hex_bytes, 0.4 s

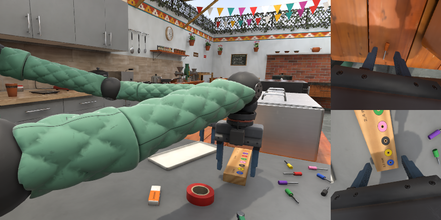R 191 250 524, 0 100 0, 90 0 -43, 73. L 191 304 900, 0 100 0, 82 0 -57, 40. Camera 335, 0 18 98, 100 -2 0

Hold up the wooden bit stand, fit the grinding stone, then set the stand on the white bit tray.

8088028CD8008008005618027F78C58107F97E6B49
